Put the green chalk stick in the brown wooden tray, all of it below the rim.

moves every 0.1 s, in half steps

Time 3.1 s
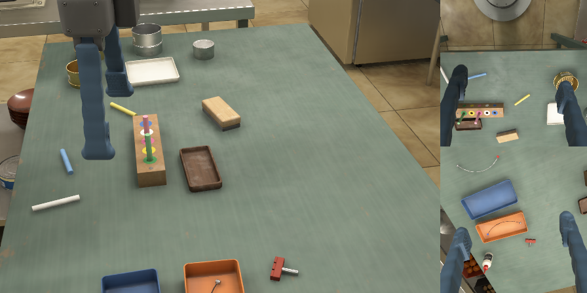C534 R467591392500600500503500600124e423548460 L391589502500600500502500600124e364533581

R500500500500500500481
R501504512502502504500
R503512532501506510462
R507524563505510518500
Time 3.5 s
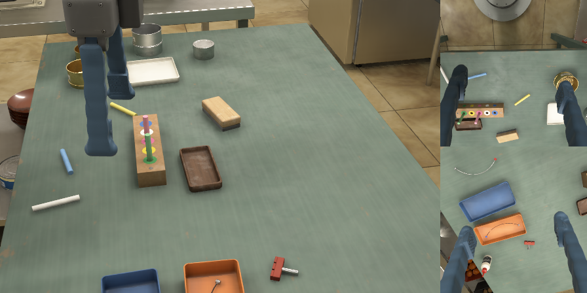C534 R467592395497600501505500600098e423548461 L390589502500600500502500600124e364533581

R511538591506514527460
R513548609508516531481
R515556616507518533478
R517560616509518533500e497508508
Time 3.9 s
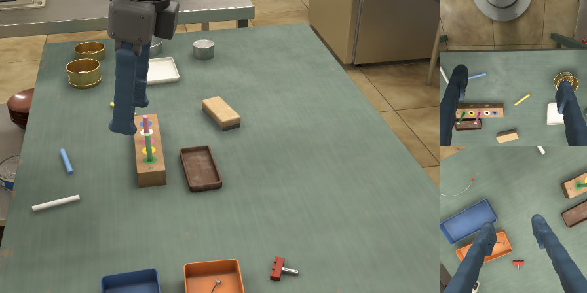C534 R470600413480598505514497599049e422552464 L391589502500600500502500600124e364533581

R517564616509518533478e500494496
R517566612509518533500e505484486
R515568612510518531500e512488477
R513572609510518531500e521496468
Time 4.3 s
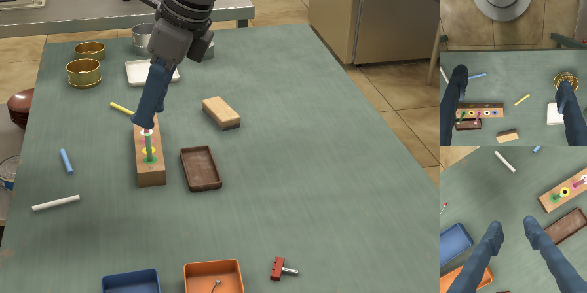C534 R472611432462592513525497597030e423551462 L391589502500600500502500600124e364533581

R511576607510518531500e528508456
R510580603509520533500e534530451
R504584599509520533500e536556449
R497584586510520531500e534566449
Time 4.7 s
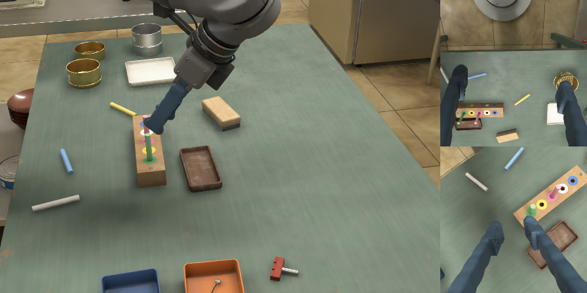C534 R474624450447582522536498593030e428555454 L391589502500600500502500600124e364533581

R490578571510518529500e530570454
R486566551510518525500
R483552533509514519500
R487536517505510512500
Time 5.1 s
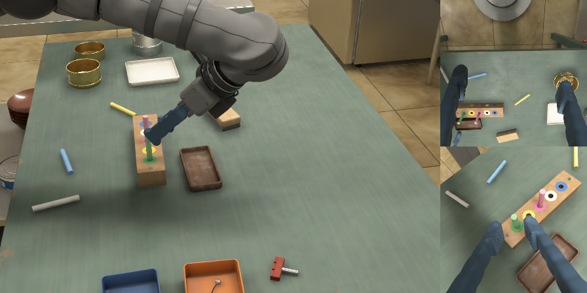C534 R471635458438572531544500590030e432566448 L391589502500600500502500600124e364533581

hold
hold
hold
R498502500
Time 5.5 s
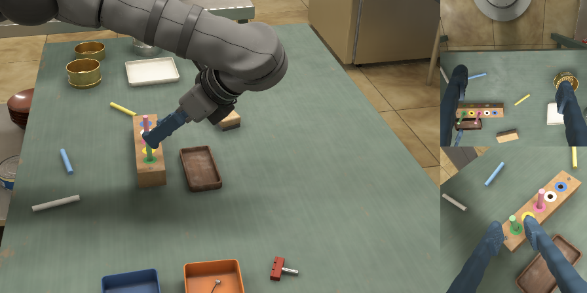C534 R471637459437571532546500589030e432568447 L391589502500600500502500600124e364533581

R492512503
R483526509
R479534510
R479536510
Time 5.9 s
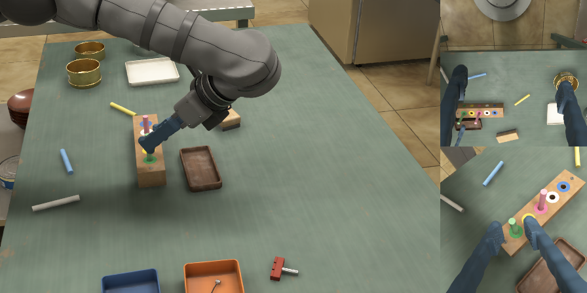C534 R468641460437571532546500589030e431569450 L391589502500600500502500600124e364533581

R483528509
R490520505
R494510504
hold
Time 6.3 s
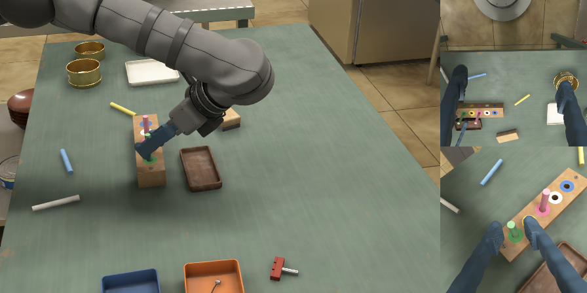C534 R467644461437571532546500589030e429571453 L391589502500600500502500600124e364533581

hold
R500502500500500500478
hold
hold
hold
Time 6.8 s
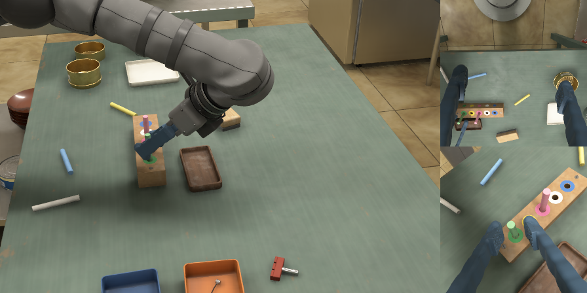C534 R466644461437571532546500589029e429572453 L391589502500600500502500600124e364533581

hold
hold
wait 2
R500490500
R500480500
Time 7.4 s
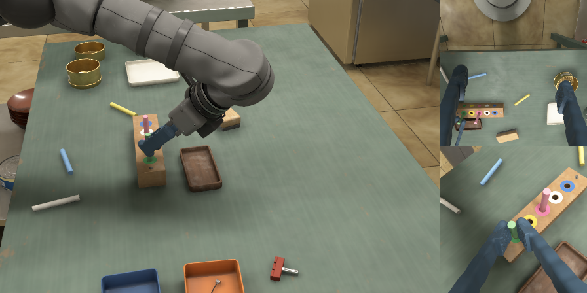C534 R466644461437571532546500589009e429571453 L391589502500600500502500600124e364533581

R500468500
R500460500
R500454500
R500452500502498500500
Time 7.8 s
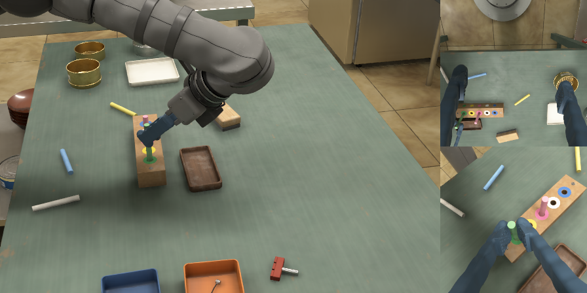C534 R466638461437571532546500589009e429566454 L391589502500600500502500600124e364533581

R502462500506492494500
R506476498511482489500
R510488499515474483500
R512492499520468478500e496476502
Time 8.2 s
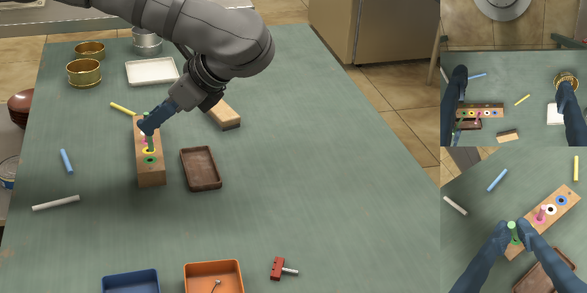C534 R467633461439573531538493592009e429562455 L391589502500600500502500600124e364533581

R516494499522466476500
R516496497522464474500
R520500498522464474500
R520502498522464474500
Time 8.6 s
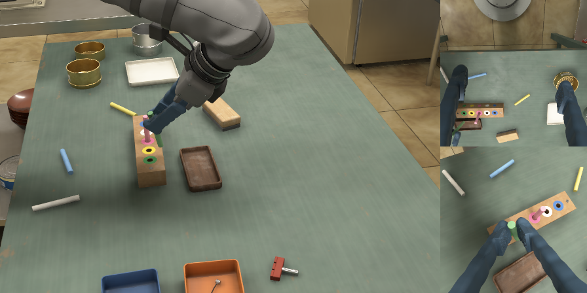C534 R470632460444577529517477596009e428558455 L391589502500600500502500600124e364533581

R520504498522464474500
R520506498522464474500
R522506498522464474500
R522508498522464474500
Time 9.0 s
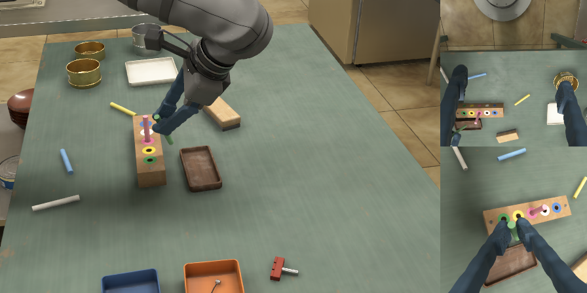C534 R473633460450582528492464593009e427556456 L390589502500600500502500600124e364533581

R522510498524464474500
R520510498524466474500
R520512498522466474500
R522512498522466474500
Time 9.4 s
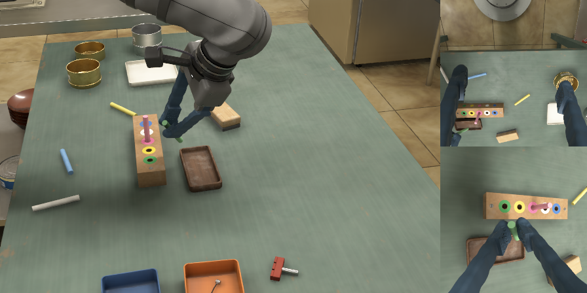C534 R477635460457585530467454583009e427554456 L391589502500600500502500600124e364533581

R522512500522464474500e500500500
R522514500522464474500e502500496
R520514500522464474500
R518514499522464474500e502500496
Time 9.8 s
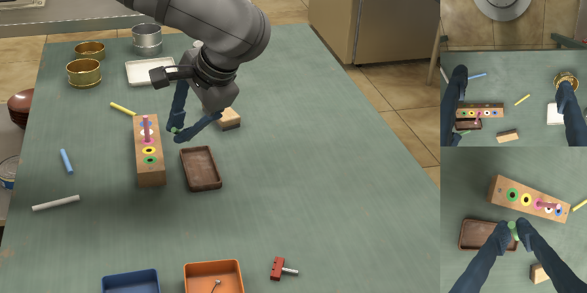C534 R481637459463587532444451567009e427554455 L391589502500600500502500600124e364533581

R518514499522464474500e502506500
R518516497522464474500e502508496
R518518499522464474500
R518516499524466474500e505506490
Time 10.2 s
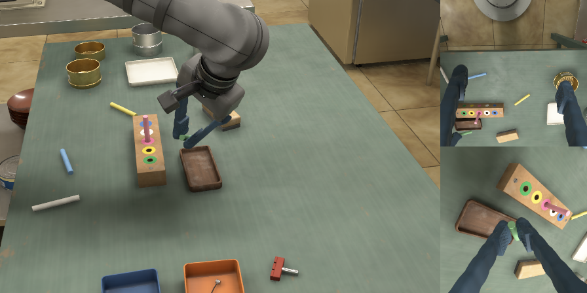C534 R484640459469588537425454547009e428555454 L391589502500600500502500600124e364533581

R518516499524466474500e505512492
R518516499522466474500e507514493
R516518499522464474500e506518494
R514518499522464474500e507518491
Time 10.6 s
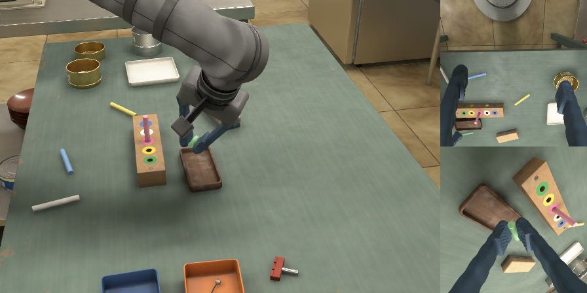C534 R487642459474587543411462524009e429557453 L391589502500600500502500600124e364533581

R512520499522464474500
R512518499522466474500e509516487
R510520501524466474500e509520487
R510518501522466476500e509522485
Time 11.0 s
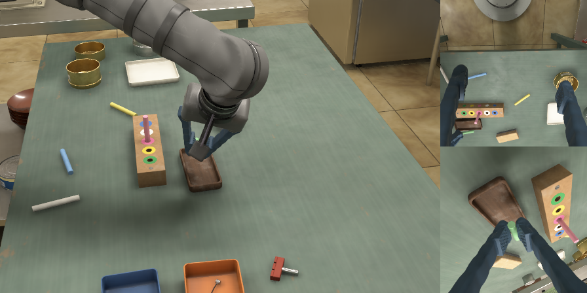C534 R489646459477584549403474500009e430559451 L390589502500600500502500600124e364533581

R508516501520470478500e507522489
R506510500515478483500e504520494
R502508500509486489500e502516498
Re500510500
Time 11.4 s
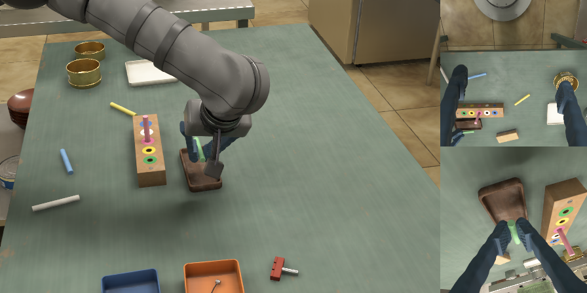C534 R490648459479582554403486483009e431563450 L391589502500600500502500600124e364533581

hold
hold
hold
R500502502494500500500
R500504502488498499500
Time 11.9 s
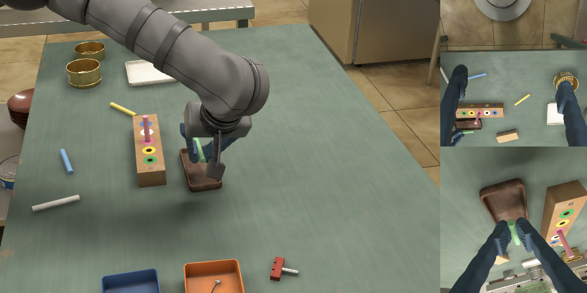C534 R490648459479582553403486482009e431563450 L391589502500600500502500600124e364533581

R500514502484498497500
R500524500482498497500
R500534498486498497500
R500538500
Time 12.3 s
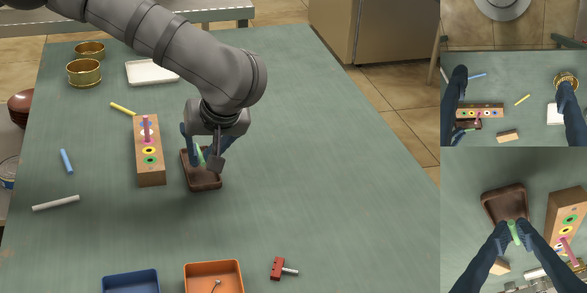C534 R490651459479586546403486482009e429565454 L391589502500600500502500600124e364533581

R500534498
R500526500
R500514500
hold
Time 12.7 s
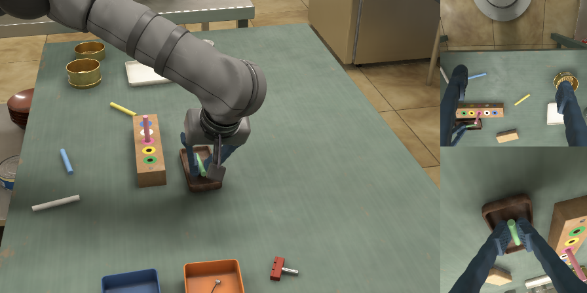C534 R490656459479587544403486482009e429568454 L391589502500600500502500600124e364533581

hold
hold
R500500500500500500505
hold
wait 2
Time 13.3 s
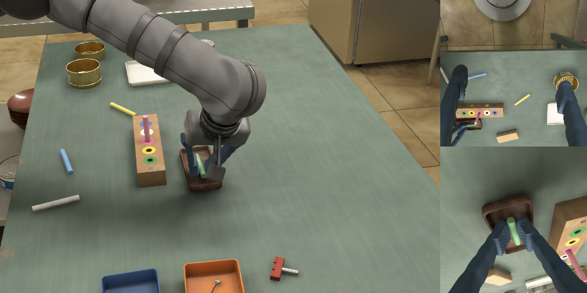C534 R490656459480587544403486482014e429568454 L391589502500600500502500600124e364533581

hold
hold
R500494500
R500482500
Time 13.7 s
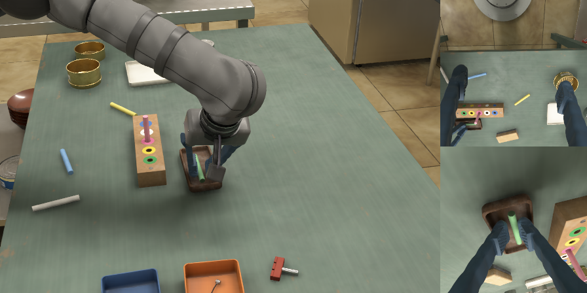C534 R490656459480587544403486482014e429568454 L391589502500600500502500600124e364533581

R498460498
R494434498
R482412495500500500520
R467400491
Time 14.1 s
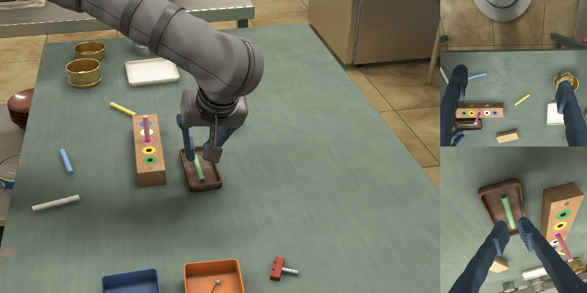C534 R488645459480587544402487482014e428562456 L391589502500600500502500600124e364533581

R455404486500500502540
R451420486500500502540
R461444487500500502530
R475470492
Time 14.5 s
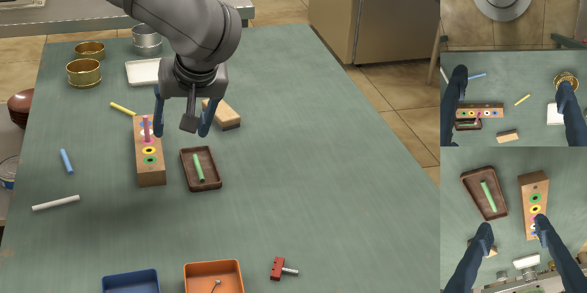C534 R481632457481587544402487483060e423549462 L390589502500600500502500600124e364533581

hold
hold
hold
hold
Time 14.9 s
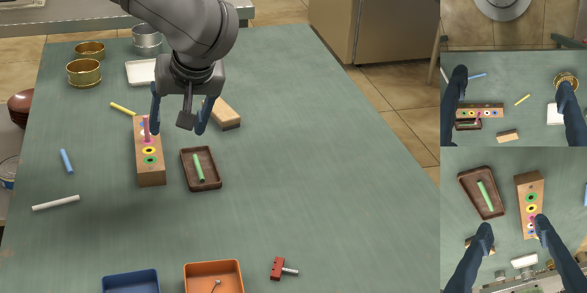C534 R480631456480587544402487482060e422548462 L391589502500600500502500600124e364533581

hold
hold
hold
hold
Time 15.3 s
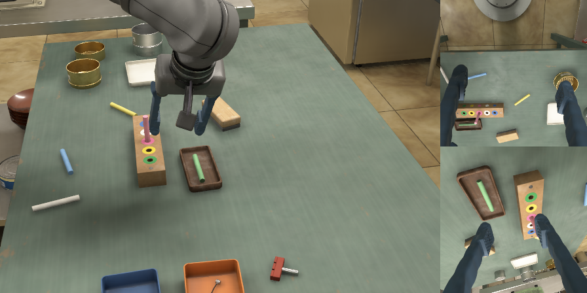C534 R480631456480587544403486482060e422548462 L391589502500600500502500600124e364533581

hold
hold
hold
hold
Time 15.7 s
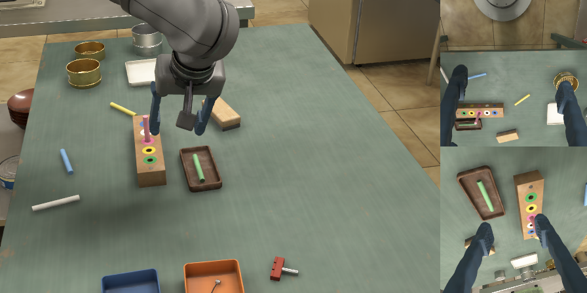C534 R480631456480587544403486482060e422548462 L391589502500600500502500600124e364533581

done
